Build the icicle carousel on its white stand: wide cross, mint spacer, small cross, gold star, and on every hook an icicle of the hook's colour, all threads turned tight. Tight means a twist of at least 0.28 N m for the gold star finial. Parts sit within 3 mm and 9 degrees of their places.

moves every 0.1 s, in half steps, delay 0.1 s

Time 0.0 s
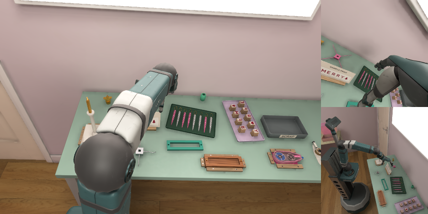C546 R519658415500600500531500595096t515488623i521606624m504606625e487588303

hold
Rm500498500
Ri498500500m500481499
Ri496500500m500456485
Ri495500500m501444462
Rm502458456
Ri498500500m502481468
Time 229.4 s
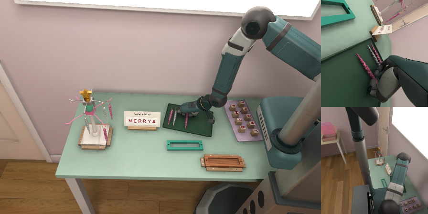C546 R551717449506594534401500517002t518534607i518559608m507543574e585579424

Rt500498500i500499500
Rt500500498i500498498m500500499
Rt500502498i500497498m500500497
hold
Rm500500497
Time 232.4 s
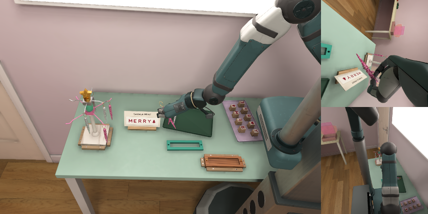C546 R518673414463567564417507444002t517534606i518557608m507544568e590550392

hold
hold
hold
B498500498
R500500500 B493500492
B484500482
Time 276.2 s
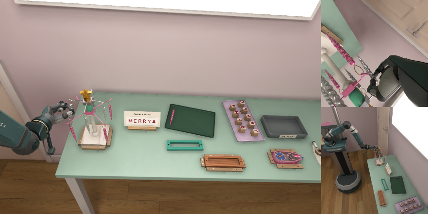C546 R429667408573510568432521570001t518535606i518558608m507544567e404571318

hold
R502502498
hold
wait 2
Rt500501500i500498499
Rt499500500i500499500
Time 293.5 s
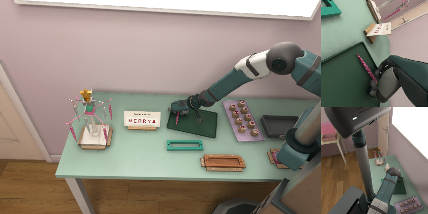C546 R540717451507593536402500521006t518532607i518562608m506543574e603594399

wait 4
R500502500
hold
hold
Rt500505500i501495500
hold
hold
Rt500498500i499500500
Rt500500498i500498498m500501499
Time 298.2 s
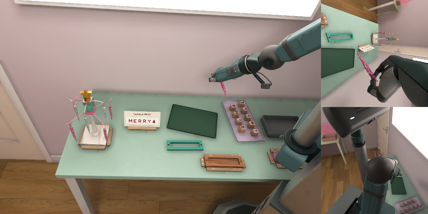C546 R571641431502571570403520483001t517535606i518558607m507544567e641529364

B470500482
B465501479
B460501476
B456501475
R500500500 B452501472
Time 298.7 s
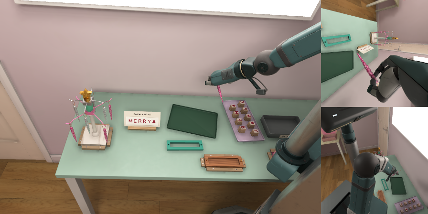C546 R566641424508571570402520491001t517535606i518558607m507544567e630529351

B448502468
B444502466
B440502466
R500500500 B437502464
B434502461
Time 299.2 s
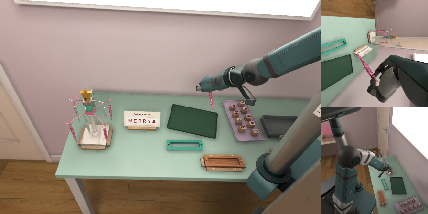C546 R556641414516571568402520503001t517535606i518558607m507544567e610529333

B432503460
B430503458
B429503458
B427503458
B426503457
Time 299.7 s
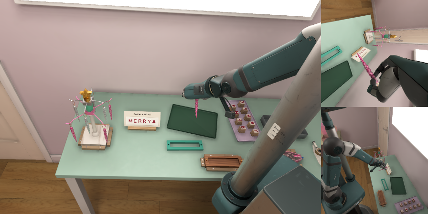C546 R543641403527571565404520519001t517535606i518558607m507544567e583529314

B426503457
B427503457
B427503457
B427503457
B428503458
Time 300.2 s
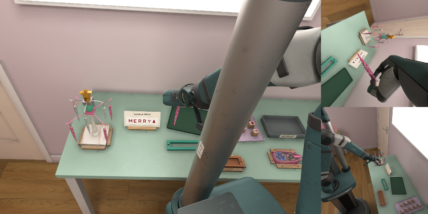C546 R527641393538571560408520534001t517535606i518558607m507544567e551529299

B431503459
B433503461
B435503462
B438503464
B441502467
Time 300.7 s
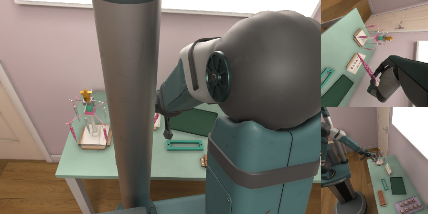C546 R511641387547571553415520548001t517535606i518558607m507544567e521529290

B445502470
B449502470
B453502472
B458502476
B462501479
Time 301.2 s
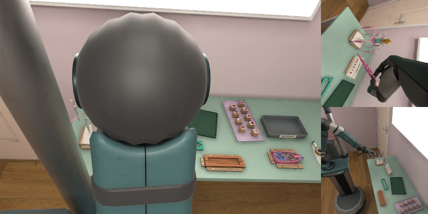C546 R498641384552571547421520558001t517535606i518558607m507544567e498529287

B467501483
R498500500 B472501485
B478501488
B483501493
B489501495
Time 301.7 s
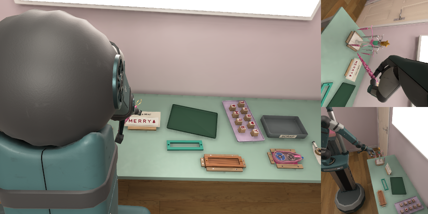C546 R491641383555571544425520563001t517535606i518558607m507544567e485529286

B494501497
B497501497
B496501497
B491501495
B485501494
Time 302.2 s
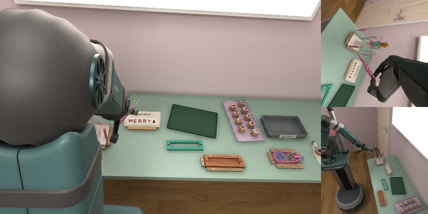C546 R489641383556571543425520564001t517535606i518558607m507544567e482529286

B480501495
B476501496
B471500496
B467500495
B462500492
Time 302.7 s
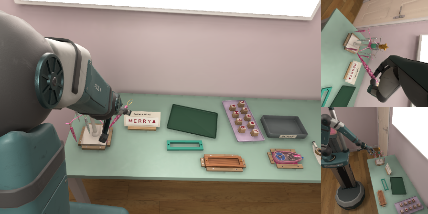C546 R481641383557571541428520566001t517535606i518558607m507544567e469529287

B458500490
B454500489
B451500487
B446500485
B443500483
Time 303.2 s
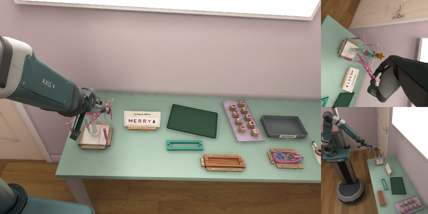C546 R464641384559571538432520570001t517535606i518558607m507544567e446529289

B440500481
B437500479
R502500498 B435501478
B433501476
B430501476
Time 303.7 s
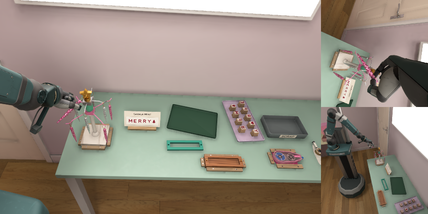C546 R440641387562571533438520576001t517535606i518558607m507544567e414529293

B428501475
B427501474
B426501473
B426502473
B426502472
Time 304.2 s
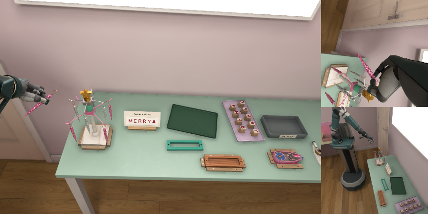C546 R413641392565571527445520581001t517535606i518558607m507544567e378529302

B426502474
B425502475
B426502475
B427502475
B429502476
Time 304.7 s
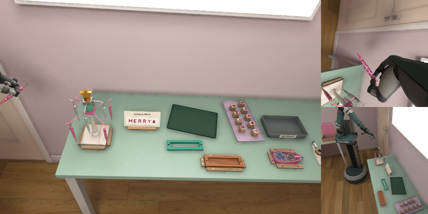C546 R387641401568571520454520586001t517535606i518558607m507544567e343529314

B430501477
B432501477
B435501476
B438501477
B440501479
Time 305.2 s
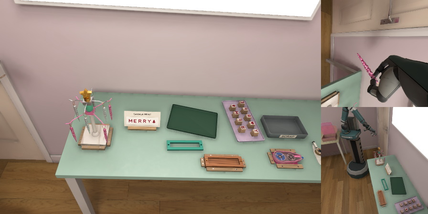C546 R363641411569571514462520590001t517535606i518558607m507544567e312529328

B443501480
B446501481
R500500500 B450501483
B454501484
B458501486
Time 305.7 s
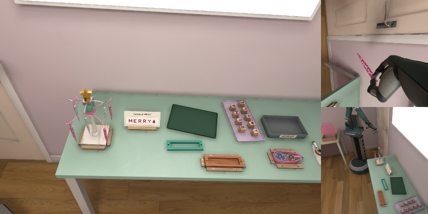C546 R345641420570571509468520593001t517535606i518558607m507544567e289529341

B462501487
B467501489
B472501491
B476501493
B481500495
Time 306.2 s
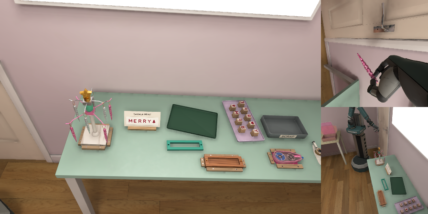C546 R335641427570571506473520594001t517535606i518558607m507544567e276529350

B486500496
B491500496
B495500496
hold
hold
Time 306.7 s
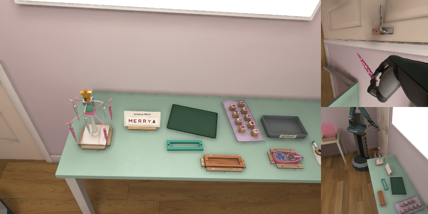C546 R331641429570571505473520594001t517535606i518558607m507544567e272529352

R520506500503500494500 B500500500
R544516500503498486500
R570526501504498476500
R588532500505498470500
R599534499505498466500
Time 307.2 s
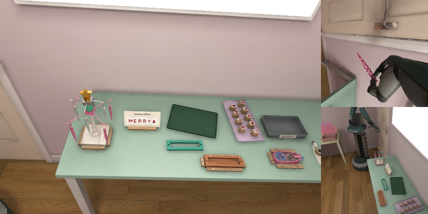C546 R342645430579561507475521595001t517535606i518558607m507544567e280534359

R602536500506498462500
R604538500504498462500i500496499
R604540500502500462500i501496498
R604540500502500460500t500503499m500500499
R602540500500500460500i501496498
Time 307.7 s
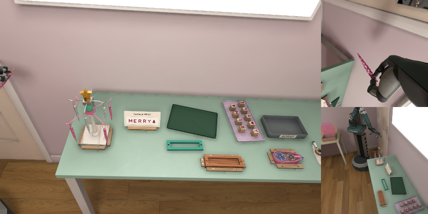C546 R371654430594532510482525595001t517535606i518557608m507544567e300551369

R600540501500502460500m500500498
R600540501500504460500
R598540503498504462500
R598538503498504462500
R598538503498506462500
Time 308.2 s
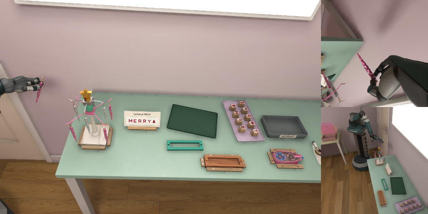C546 R398663431600497507495531595001t517535606i519557608m507544565e316577375

R596540503497506464500
R587540496497508470500
R571538489496508478500
R550530483499506486500
R530522483501504494500
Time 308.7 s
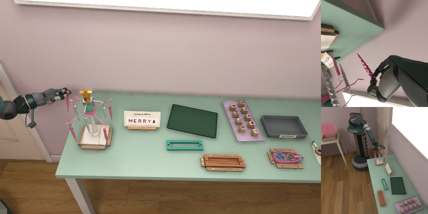C546 R421673429595470501510533594001t517535606i519557608m507544565e324605373

R513510489m500500499
Rt500502500i500497499m500500501
hold
R500500500m500500502
Rm500500502
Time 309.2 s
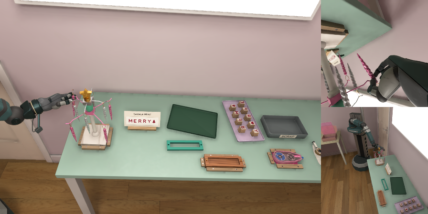C546 R424675427595468499512533594001t517534607i518557608m507544566e325608372

R500500500500500500500
hold
hold
R504512500
R508522501
R511520495500502500500
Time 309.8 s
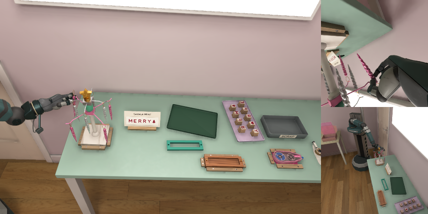C546 R425677427595469499512533594001t517534607i518557608m507544567e325611372

R511512491
R511508489500502500500
R511510489
R509512489500502500500
R509510489500502500500
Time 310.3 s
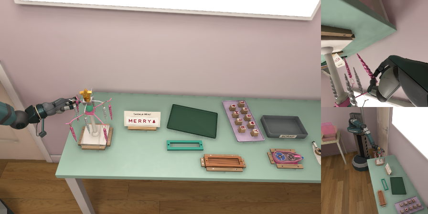C546 R428680425595468497514533593001t517534607i518557608m507544567e326615370

R509510489
R507510491500502500500
R503506494
R500502498
hold
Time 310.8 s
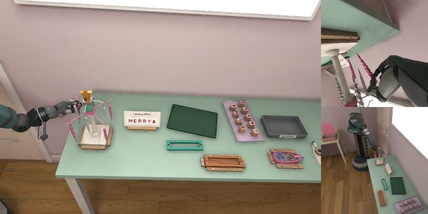C546 R429683423595468496515533593001t517534607i518557608m507544567e326618369

hold
Rt500501499i500499499
Rt499500500i500499500
Rt500498500i500502500
Rt500496500i499504500
hold
Rt500499500i499503500m500500501
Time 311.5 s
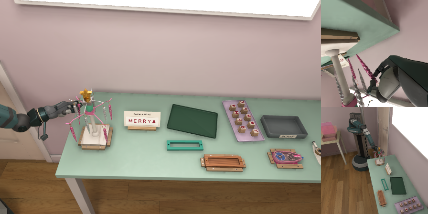C546 R429683423595468496515533593005t517532607i518560608m507544568e326618369

Ri500502500m500500503
Rm500499505
R492502499t500500499
R482504500500498500500m500500503
R470508501m500500502
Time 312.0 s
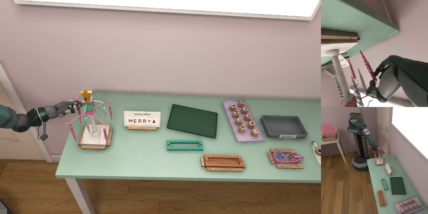C546 R428683423595468496515533593006t517531607i518563608m507543572e326617370

R462508502500496500500
R453496508500496500500
R442472517500492498500
R435448526502492498500
R435436530502490498500
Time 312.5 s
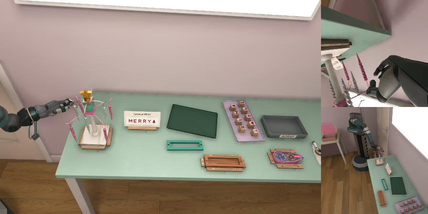C546 R415680426595468501510533594006t517531606i518563608m507543574e324605374

R441436531500490500500
R447442527498492500500
R456454522500492500500
R466466517500494500500
R481478512
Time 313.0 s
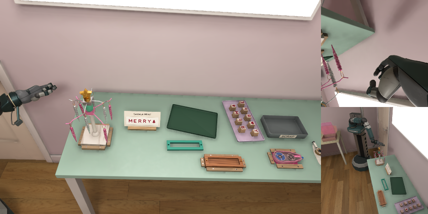C546 R401666433595469508503533594007t517531606i518563608m507543574e318589378

R493490505
hold
hold
hold
hold
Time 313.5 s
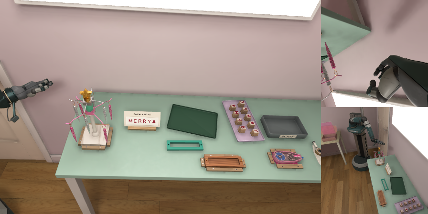C546 R399664434594469509502533594007t517531606i518563608m507543574e318588378

hold
Rt500491500i499509499
Rt497486501i498514499
Rt498487501
Rt499493500
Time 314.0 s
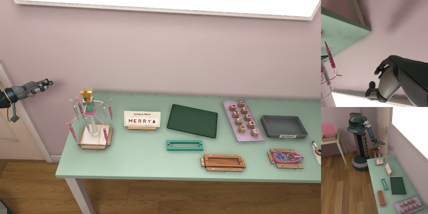C546 R399664434594469509502533594022t516521607i517573608m507543574e318588378

hold
hold
hold
hold
hold
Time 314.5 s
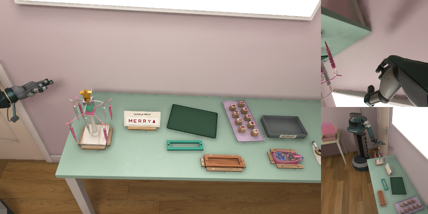C546 R399664434594469509502533594028t516517607i516577607m507543574e318588378

hold
hold
hold
hold
hold
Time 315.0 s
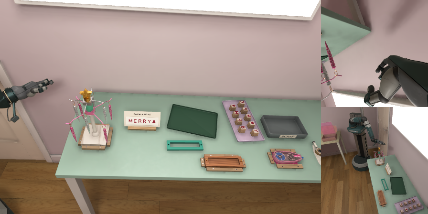C546 R399664434594469509502533594028t516517607i516577607m507543574e318588378

done
